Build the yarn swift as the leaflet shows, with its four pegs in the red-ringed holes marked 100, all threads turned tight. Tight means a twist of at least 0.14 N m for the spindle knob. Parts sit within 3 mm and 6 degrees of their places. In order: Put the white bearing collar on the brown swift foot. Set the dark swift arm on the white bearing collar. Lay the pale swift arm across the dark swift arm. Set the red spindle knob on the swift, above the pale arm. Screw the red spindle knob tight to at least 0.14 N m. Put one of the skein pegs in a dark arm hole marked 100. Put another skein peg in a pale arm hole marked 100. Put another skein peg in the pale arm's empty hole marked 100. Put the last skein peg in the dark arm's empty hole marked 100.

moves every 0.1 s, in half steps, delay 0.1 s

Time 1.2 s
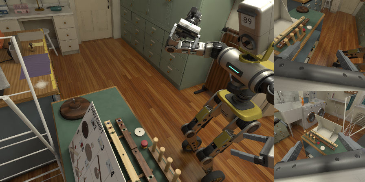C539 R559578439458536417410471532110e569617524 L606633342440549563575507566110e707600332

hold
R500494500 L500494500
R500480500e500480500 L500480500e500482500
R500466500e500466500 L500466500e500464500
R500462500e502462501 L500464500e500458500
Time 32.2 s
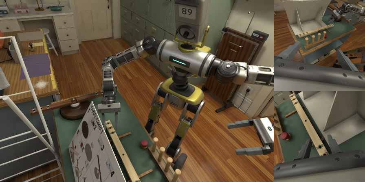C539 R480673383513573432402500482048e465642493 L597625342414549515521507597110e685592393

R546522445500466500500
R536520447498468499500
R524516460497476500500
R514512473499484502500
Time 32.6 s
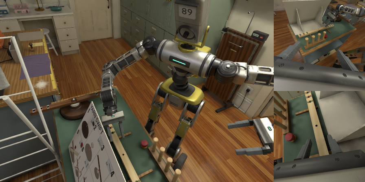C539 R489678370530572437410500457048e468645476 L597626342414549515521507597110e685592393

R505506487500492500500
hold
R500500500500500500500
hold
R500502500
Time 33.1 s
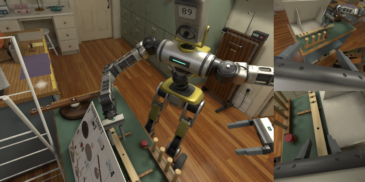C539 R490679369532572439411500454048e469645474 L597625342414549515521507597110e685592393

R502510494
R506524489
R510536485
R512542481
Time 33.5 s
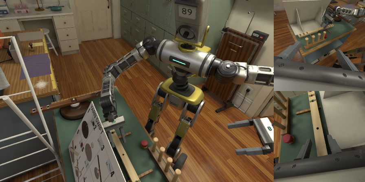C539 R491682367532572439411500454048e470646473 L597625342414549515521507597110e685592393

R511536483
R507526488500500503500
R502514494
R502504497500500500500
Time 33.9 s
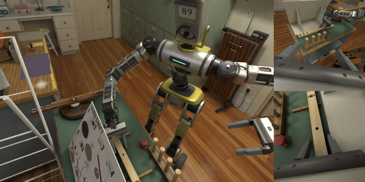C539 R493689364531573439411499454048e473648470 L597625342414549515521507597110e685592393

hold
hold
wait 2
R497500500500500500460
R497500500500500500460
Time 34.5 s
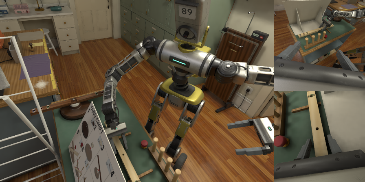C539 R493689364532573439411500454048e473649469 L597625342414549515521507597110e685592393

R500500500500500500460
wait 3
R500500500
hold
hold
R500482500
